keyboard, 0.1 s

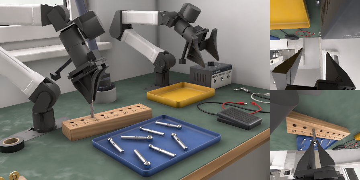R -137 264 842, 45 87 -20, 41 0 91, 12. L 281 231 1170, 56 50 -65, 81 -21 54, 75. Camera 357, -1 28 96, 100 3 0

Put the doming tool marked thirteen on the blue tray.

R> a1 r1 x1
